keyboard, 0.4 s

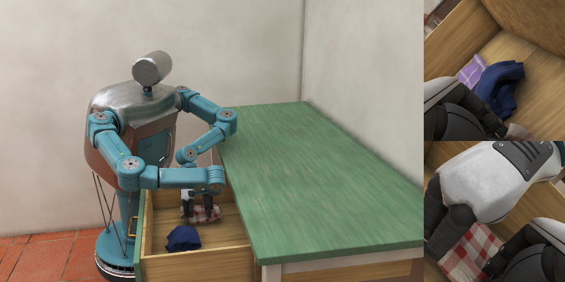R -46 788 1244, 0 100 -1, -14 1 99, 0, tips 16 36 125, 21 51 126, 4 51 125. L -124 786 1232, 0 100 1, -14 -1 99, 0, tips 15 -36 125, 21 -51 125, 4 -50 126. Base. Camera 1451, -2 37 93, 100 4 0

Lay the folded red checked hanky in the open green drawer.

R> d2 f21 s21 z15 thumb -1 -20 3 index 2 24 4 middle -1 18 2 L> d3 f21 s21 z14 thumb -1 20 2 index 1 -21 3 middle -1 -22 2
